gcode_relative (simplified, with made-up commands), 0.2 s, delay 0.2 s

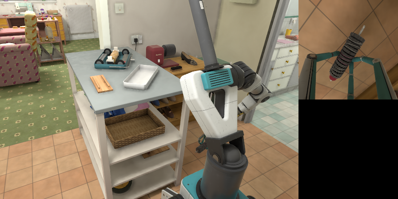R 518 -421 115, 22 4 -97, 95 22 23, 35, tips 0 -38 199, 5 16 194, -6 16 194. Base. Camera -391 587 1245, 77 -42 -49, -47 -88 2

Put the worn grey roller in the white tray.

G91 G1 X1.4 Y-0.2 Z2.4 A0.0 B0.0 C0.0 S19.9
